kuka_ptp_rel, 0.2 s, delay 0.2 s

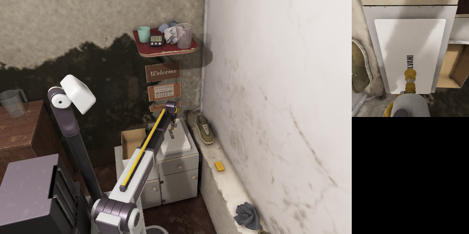R joints -60 89 147 147 0 -89 -43, 439 670 310, 0 0 -100, -97 -23 0, 40. Torso joints 350. Camera 176 -575 1443, 18 76 -63, 97 -25 -2

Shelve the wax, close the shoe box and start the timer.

PTP_REL {A1 -0.48, A2 -1.95, A3 7.3, A4 7.3, A5 -0.01, A6 1.99, A7 0.52}
GRIP(0.0)
